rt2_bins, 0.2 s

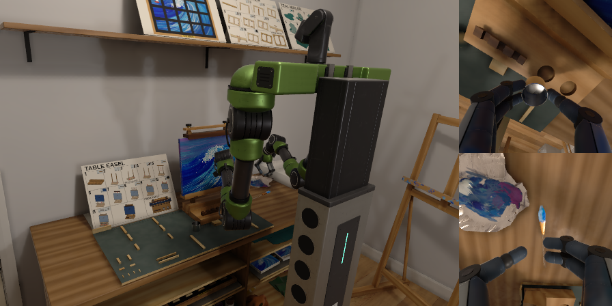R 611 -399 117, 0 0 -100, -99 -15 1, 23, tips 0 -20 130, 12 19 130, -12 20 130. L 471 -29 115, -2 -1 -100, 47 -88 0, 32, tips 0 25 145, 12 -24 146, -12 -24 146. Base. Camera -618 842 773, 75 -59 -29, -60 -79 6

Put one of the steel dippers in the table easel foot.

0 128 128 128 128 128 128 215 128 129 128 128 128 128 128 128 128 138 93 122 131 126 122 221 128 128 128 128 128 128 128 128 128 128 128 128
